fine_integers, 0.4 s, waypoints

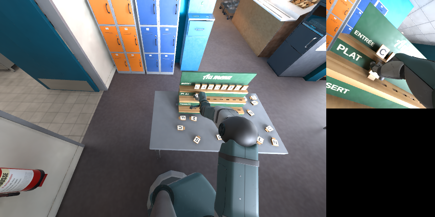R 427 659 115, 18 46 -87, 53 70 48, 0, tips 54 61 109, 21 42 64, 5 52 119. Base. Head 70 58. Camera -36 239 828, 18 50 -84, 94 -34 0
42700,65902,11505,9120,28599,7993,0,5428,6116,10930,2105,4181,6378,526,5193,11926,0,0,0,12198,10053

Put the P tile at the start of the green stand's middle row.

42521,65766,11232,8604,28116,8800,0,4732,6643,10802,2103,4180,6387,559,5023,11855,-23,0,-2,12181,10053
